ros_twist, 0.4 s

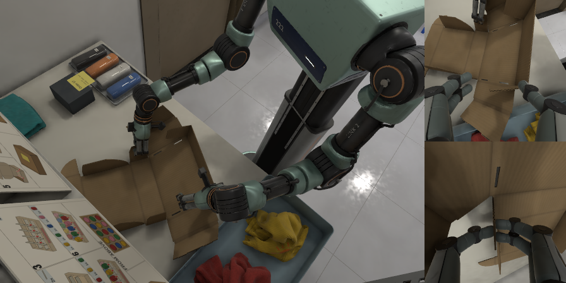R 533 -137 57, 27 20 -94, 9 97 24, 0, tips 0 -9 129, 12 6 130, -12 6 130. L 441 145 206, 6 -50 -87, -100 -2 -6, 80, tips 0 49 146, 12 -48 146, -12 -48 146. Base. Camera 651 416 1080, -33 -40 -86, -88 45 12

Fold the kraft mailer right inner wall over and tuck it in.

right_twist: {linear: {x: 0.015, y: -0.060, z: 0.001}, angular: {x: -0.08, y: 0.01, z: 0.10}}
right_gripper: {position: 0.000}
right_thumb: {thumb_x: 0.000, thumb_y: 0.000, thumb_z: 0.000}
right_index: {index_x: 0.000, index_y: 0.000, index_z: 0.000}
right_middle: {middle_x: 0.000, middle_y: 0.000, middle_z: 0.000}
left_twist: {linear: {x: 0.000, y: 0.000, z: 0.000}, angular: {x: 0.00, y: 0.00, z: 0.00}}
left_gripper: {position: 0.080}
left_thumb: {thumb_x: 0.000, thumb_y: 0.000, thumb_z: 0.000}
left_index: {index_x: 0.000, index_y: 0.000, index_z: 0.000}
left_middle: {middle_x: 0.000, middle_y: 0.000, middle_z: 0.000}
cmd_vel: {linear: {x: 0.000, y: 0.000}, angular: {z: 0.000}}
